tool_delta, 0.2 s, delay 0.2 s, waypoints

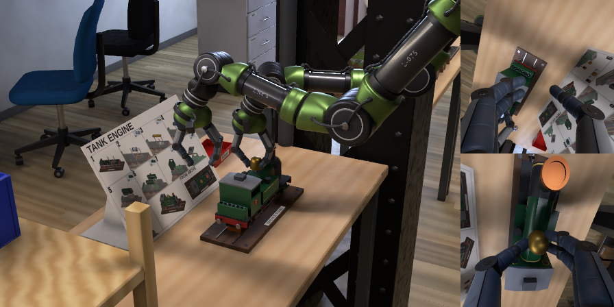R 54 745 1544, 13 99 -2, 97 -13 -21, 22, tips 0 -20 145, 12 19 146, -12 19 146. L -82 673 1414, 14 99 -1, -98 14 11, 38, tips 0 29 146, 12 -27 146, -12 -27 146. Base. Camera 1756, -1 42 91, 100 2 0

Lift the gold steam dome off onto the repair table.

R524522453500500500485t500514495i500489496m500489496 L457476514500502514501t500500499i500500500m500500500 B500500500
